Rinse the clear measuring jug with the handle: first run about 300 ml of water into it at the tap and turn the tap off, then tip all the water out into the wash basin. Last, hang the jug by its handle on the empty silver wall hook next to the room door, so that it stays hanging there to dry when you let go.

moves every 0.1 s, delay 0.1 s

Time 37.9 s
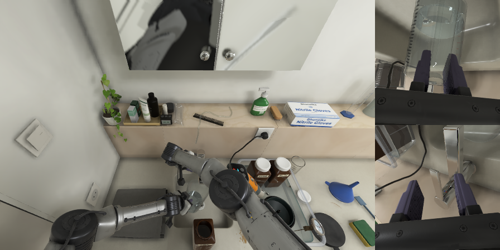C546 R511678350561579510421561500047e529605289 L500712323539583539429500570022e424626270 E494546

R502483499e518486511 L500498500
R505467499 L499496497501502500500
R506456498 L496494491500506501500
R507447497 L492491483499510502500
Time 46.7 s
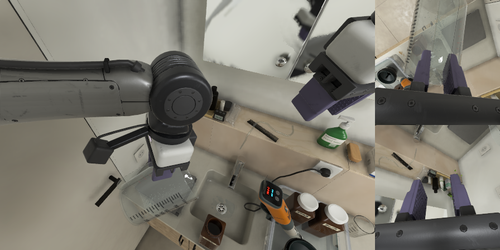C546 R547539297493597525404500473037e621529263 L485573290477597490463500593022e418523270 E494546

B500500505
B500500511
B500499518
B499499524
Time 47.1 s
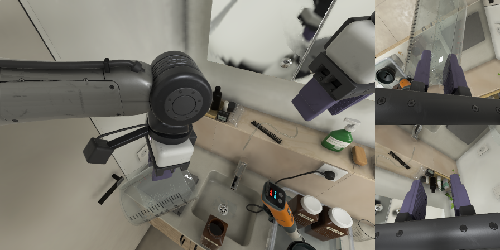C546 R547539297493597525404500473037e621530263 L485573290477597490463500593022e419523270 E494546

B499499530
B499499536
B499499541
B499499545
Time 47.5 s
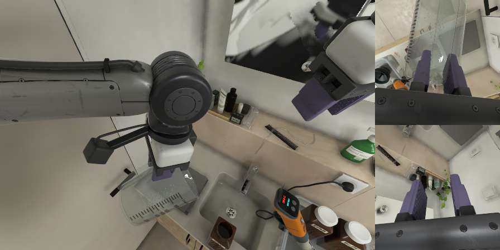C546 R547539297493597525404500473037e621530263 L485573290477597490463500593022e418523270 E494546

B499499550
B499499555
B499498560
B498498564
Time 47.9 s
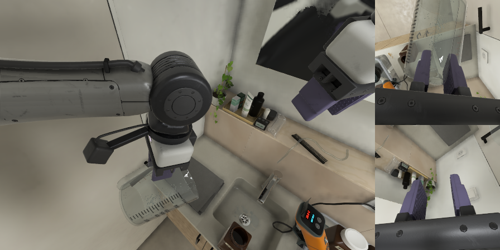C546 R547539297493597525404500473037e621530263 L485573290477597490463500593022e418523270 E494546

B497499567
B497498571
R500500500 B498498575
B497498578
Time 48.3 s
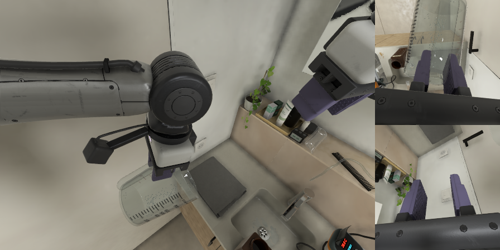C546 R547539297493597525404500473037e621530263 L485573290477597490463500593022e418523270 E494546

B497499581
B496499583
B496498585
B496498587
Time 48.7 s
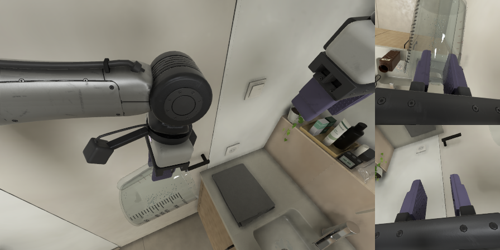C546 R547539297493597525404500473037e621530263 L485573290477597490463500593022e418523270 E494546

B496499588
B496500589
B496500590
B495500591
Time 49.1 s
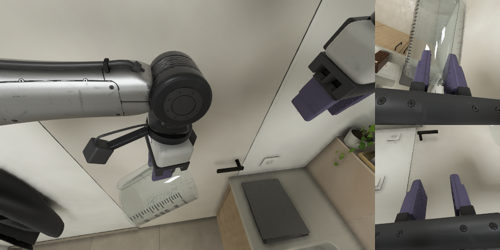C546 R547539297493597525404500473037e621530263 L485573290477597490463500593022e418523270 E494546

B495500590
B495500589
B496500589
B496501588
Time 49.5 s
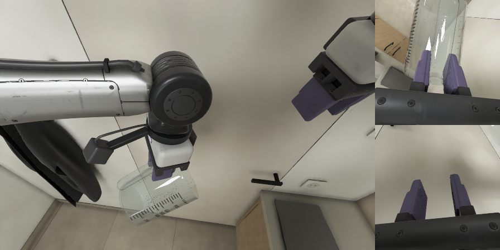C546 R547539297493597525404500473037e621530263 L485573290477597490463500593022e418523270 E494546

B497502586
B496502584
B496501581
B497501579
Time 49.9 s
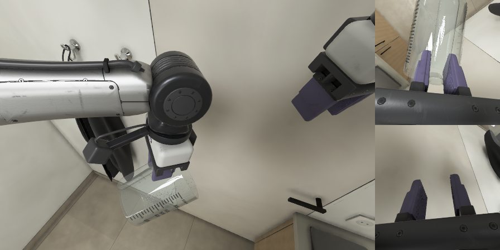C546 R547539297493597525404500473037e621529263 L485573290477597490463500593022e418523270 E494546

B498502576
B498502574
B497501570
B498501565
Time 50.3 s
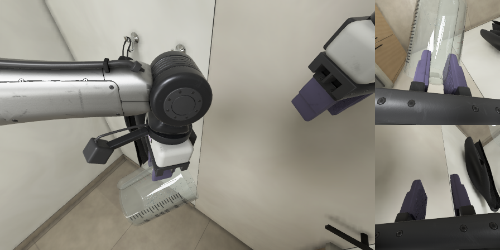C546 R547539297493597525404500473037e621530263 L485573290477597490463500593022e418523270 E494546

B499502561
B499502557
B498501553
B499501547
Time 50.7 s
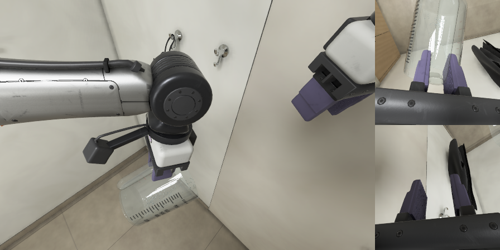C546 R547539297493597525404500473037e621530263 L485573290477597490463500593022e418523270 E494546

B500501542
B499501537
B499501532
B500501526
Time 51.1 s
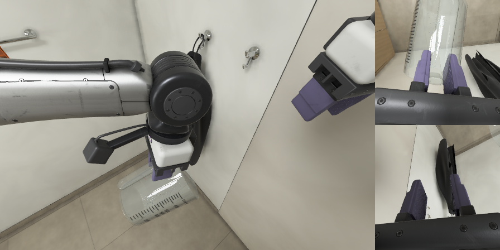C546 R547539297493597525404500473037e621529263 L485573290477597490463500593022e418523270 E494546

B500500520
B499500515
B500500509
hold
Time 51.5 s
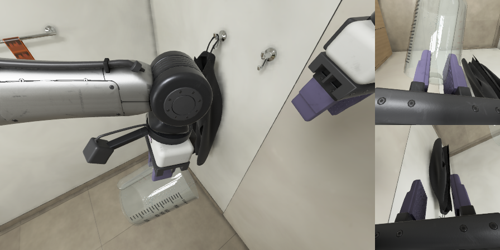C546 R547539297493597525404500473037e621530263 L485573290477597490463500593022e418523270 E494546

hold
hold
hold
hold
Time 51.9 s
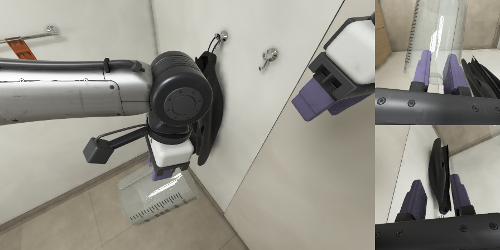C546 R547539297493597525404500473037e621530263 L485573290477597490463500593022e418523270 E494546

L499501501500501498500
R499500500 L497502502501501496500
R495502499500497499500 L494504503501502493500
R490506498499494499500 L492506504501504490500
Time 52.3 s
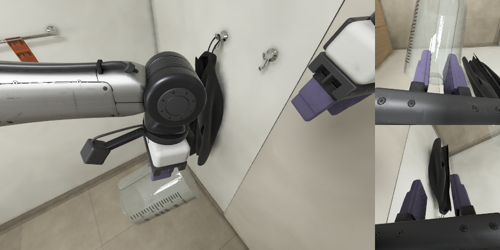C546 R546540297493597525404501472037e620529264 L484574290482598492464501593022e415525270 E494546

R481511497499489498500 L489509506502505487500
R473514496498485497500 L488510507502505484500
R468516495498483496500 L487510507502505483500
R467518494498482496500e478497517 L487510507502506483500
